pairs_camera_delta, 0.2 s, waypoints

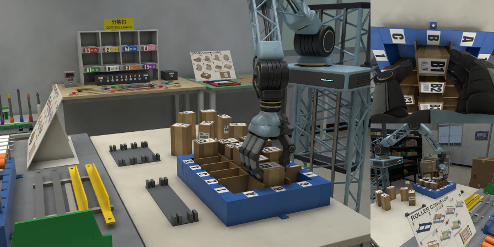R 251 131 1185, 2 97 23, -94 9 -33, 74, tips 0 -50 176, 30 46 178, 0 47 178, -30 47 178. Camera 548, -2 -97 -25

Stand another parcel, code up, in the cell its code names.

position x=-1 y=-22 z=-5 grip=-5 thumb thumb_x=+0 thumb_y=+4 thumb_z=+0 index index_x=+0 index_y=-4 index_z=+0 middle middle_x=+0 middle_y=-3 middle_z=+0 ring ring_x=+0 ring_y=-4 ring_z=+0
